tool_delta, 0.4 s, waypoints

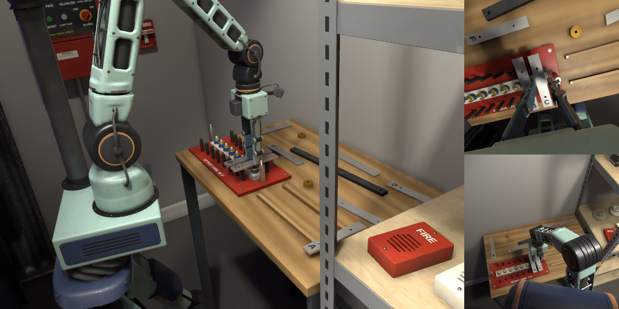R 10 496 1010, -1 100 -1, 46 0 -89, 31. Base. Camera 577, -4 44 90, 99 10 0

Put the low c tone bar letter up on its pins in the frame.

R540510460500500523500 B500500500
